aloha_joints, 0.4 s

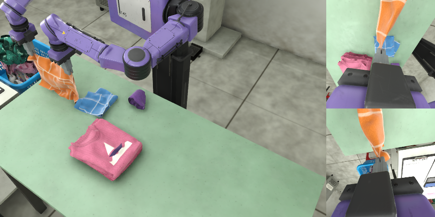R joints 65 63 121 109 -53 -127 -11, 481 -293 999, 0 0 -100, 99 15 0, 2. L joints 82 6 99 87 -56 -121 40, 449 -71 999, 0 0 -100, -99 -15 0, 2. Torso joints 782. Base. Camera 878 828 1835, -48 -43 -76, -66 75 0
[1.439, 0.113, 1.736, 1.521, -0.983, -2.119, 0.699, 0.02, 1.128, 1.092, 2.118, 1.902, -0.932, -2.218, -0.197, 0.02, 0.782, 0.000, 0.000, 0.000]

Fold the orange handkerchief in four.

[1.400, 0.111, 1.701, 1.584, -1.039, -2.073, 0.737, 0.01, 1.048, 1.175, 2.124, 1.987, -0.995, -2.114, -0.244, 0.00, 0.782, 0.000, 0.000, 0.000]
